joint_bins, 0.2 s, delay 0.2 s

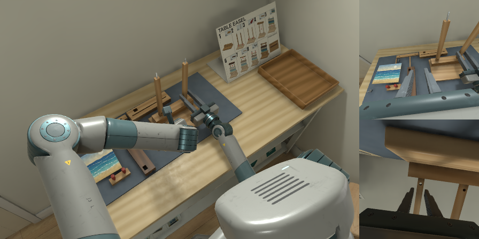R joints 1 5 15 104 -139 19 -35, 693 -373 120, 100 -4 0, 4 100 0, 35. L joints 102 -3 -111 117 -129 90 -54, 561 -107 240, 71 -2 -71, -3 -100 0, 35. Torso joints 774. Base. Camera 97 144 1061, 44 -36 -82, -63 -77 -1

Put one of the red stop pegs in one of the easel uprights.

125 128 129 132 128 129 128 70 128 132 129 130 130 126 126 70 128 128 128 128
